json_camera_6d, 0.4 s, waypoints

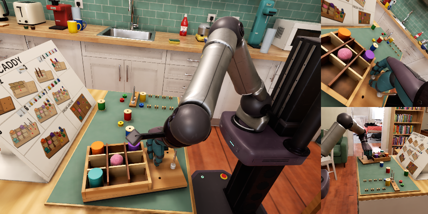R -14 149 551, -10 85 52, -32 -52 79, 14, tips 15 33 125, 24 61 125, 6 63 125, -10 40 65, -22 40 58. Base. Camera 1310, 10 -85 -52
{"arm": {"position": [-0.014, 0.149, 0.551], "rotation": [-0.942, 0.093, -0.322, -0.321, -0.524, 0.788], "gripper": 0.014, "thumb": [0.015, 0.033, 0.125], "index": [0.024, 0.061, 0.125], "middle": [0.006, 0.063, 0.125], "ring": [-0.010, 0.040, 0.065], "little": [-0.022, 0.040, 0.058]}, "base": [0.000, 0.000, 0.000]}

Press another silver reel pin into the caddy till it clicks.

{"arm": {"position": [-0.014, 0.143, 0.546], "rotation": [-0.942, 0.094, -0.323, -0.323, -0.522, 0.789], "gripper": 0.013, "thumb": [0.015, 0.032, 0.125], "index": [0.024, 0.061, 0.125], "middle": [0.006, 0.059, 0.125], "ring": [-0.010, 0.040, 0.065], "little": [-0.021, 0.039, 0.059]}, "base": [0.000, 0.000, -0.001]}
